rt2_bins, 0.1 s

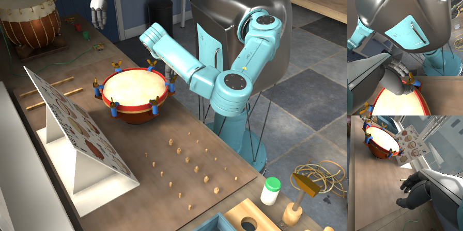R 502 -330 211, 0 0 -100, 62 78 0, 26, tips 15 26 125, 24 67 126, 6 67 125. L 368 106 174, 0 0 -100, 66 75 0, 36, tips 15 -22 124, 23 -72 126, 6 -72 126. Base. Camera 727 934 790, -30 -68 -67, -91 41 -1

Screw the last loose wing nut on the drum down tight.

0 128 128 128 128 128 128 184 128 128 128 128 128 128 128 128 128 128 128 128 128 128 128 204 128 128 128 128 130 128 128 129 128 128 128 128
